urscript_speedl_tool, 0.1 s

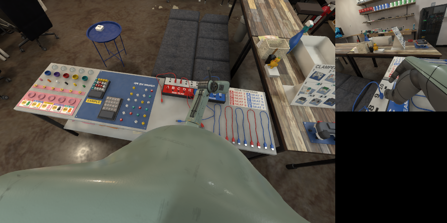R 358 751 612, 11 76 65, 99 0 -16, 11, tips 20 35 148, 21 78 150, 8 52 87, -13 49 78. Base. Camera 891, 0 88 47, 100 0 0

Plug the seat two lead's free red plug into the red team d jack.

speedl(in_tool([0.022, -0.086, -0.121, 0.37, -0.64, -0.53]), a=5)
rq_move(231)
set_thumb([0.000, 0.000, 0.000])
set_index([0.000, 0.000, 0.000])
set_middle([0.000, 0.000, 0.000])
set_ring([0.000, 0.000, 0.000])
set_base([0.000, 0.000, 0.00])
